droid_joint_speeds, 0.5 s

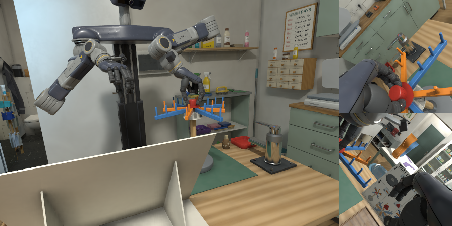R joints 46 49 -67 127 31 -82 27, 465 -94 321, 31 9 -95, 85 41 32, 37, tips 15 21 124, 24 72 125, 7 72 125, -10 40 66, -21 39 59. L joints 18 103 -107 86 81 -103 141, 506 156 266, 0 0 -100, -24 -97 0, 23, tips 16 -28 124, 24 -65 126, 6 -66 125, -10 -40 62, -21 -40 56. Torso joints 711. Base. Camera 1178 -178 402, -92 32 -23, 34 94 -5

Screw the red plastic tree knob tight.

[0.00, 0.00, 0.00, -0.01, 0.00, 0.00, 0.00, 0.62, 0.000, 0.000, 0.000, 0.000, 0.000, 0.000, 0.000, 0.000, 0.000, 0.000, 0.000, 0.000, 0.000, 0.000, 0.000, 0.67, 0.05, 0.11, 0.73, -0.65, 0.97, -1.42, 0.92, 0.000, -0.007, -0.003, -0.001, 0.002, -0.001, -0.001, 0.003, 0.000, 0.000, -0.001, -0.006, -0.001, -0.002, -0.007, -0.001, 0.000, 0.000, 0.000]
